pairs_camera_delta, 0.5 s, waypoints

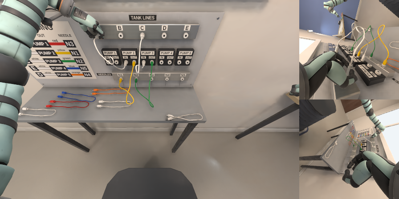R 443 -14 300, 12 23 97, -97 -20 16, 0, tips 15 30 91, 16 48 92, 5 36 62. L -231 -280 456, 7 23 97, -99 -12 10, 2, tips 18 -28 90, 16 -48 92, 6 -38 52. Base. Head 0 43. Camera 1372, 0 -65 -76

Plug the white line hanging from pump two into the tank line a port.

R: position x=+0 y=-1 z=+2 rotation rx=-0.1 ry=+0.0 rz=+0.0 grip=+1 thumb thumb_x=+0 thumb_y=+0 thumb_z=+0 index index_x=+0 index_y=+0 index_z=+0 middle middle_x=+0 middle_y=+0 middle_z=+0 | L: position x=-1 y=-5 z=+6 rotation rx=-0.2 ry=-0.1 rz=-0.1 grip=-2 thumb thumb_x=-1 thumb_y=-17 thumb_z=-9 index index_x=+4 index_y=+18 index_z=-14 middle middle_x=+0 middle_y=+0 middle_z=+0 | base forward=+0 left=+0 turn_left=+0.0
